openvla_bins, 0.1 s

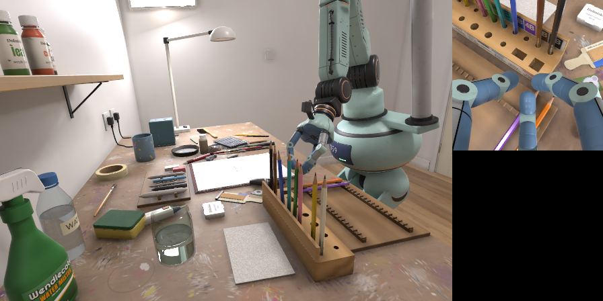R 183 39 618, -47 81 -35, -37 18 91, 15, tips 0 -19 147, 12 7 147, -12 7 147. Base. Camera 328, -7 -95 -30

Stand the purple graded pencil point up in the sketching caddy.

135 130 130 140 133 106 26 128 128 128 128 128 128 128 128 128 128 128 128
